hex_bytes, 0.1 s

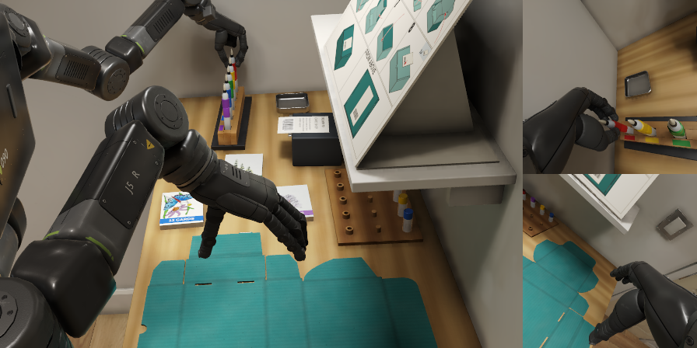R -40 545 682, 0 100 0, 100 0 9, 96, tips 15 -12 123, 21 106 124, 4 106 125, -13 107 122, -28 104 102. L -107 679 1594, -1 100 1, -89 -1 -45, 8, tips 16 -34 124, 24 -58 125, 6 -58 125, -10 -43 56, -22 -42 51. Base. Camera 807, -3 54 84, 100 5 0

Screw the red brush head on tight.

8008008008008008000008008008008008008008008008008008008008008008007F98018007FF81291AEB980083480C8007D980D8007E680D800800800800800800800800800
